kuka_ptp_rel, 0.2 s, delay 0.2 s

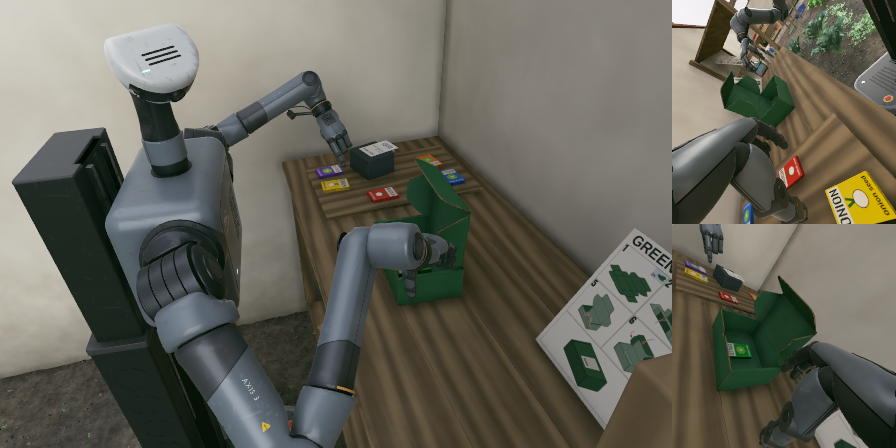R joints 22 47 -26 138 48 -74 18, 485 -71 994, 13 13 -98, 69 70 18, 78, tips 17 -1 124, 28 94 125, 6 94 125, -17 95 121. L joints -17 66 37 96 107 -92 -88, 412 551 967, 31 4 -95, -23 97 -3, 51, tips 16 0 124, 28 -91 125, 6 -44 75, -13 -40 67. Torso joints 637. Base. Camera 249 -738 1613, 8 82 -57, 99 -15 -6

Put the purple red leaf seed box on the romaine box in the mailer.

R: PTP_REL {A1 -0.02, A2 0.03, A3 0.06, A4 0.06, A5 0.04, A6 -0.02, A7 0.01}
L: PTP_REL {A1 7.57, A2 2.39, A3 -4.91, A4 -14.80, A5 -2.25, A6 -2.55, A7 -8.81}
L: GRIP(50.5)
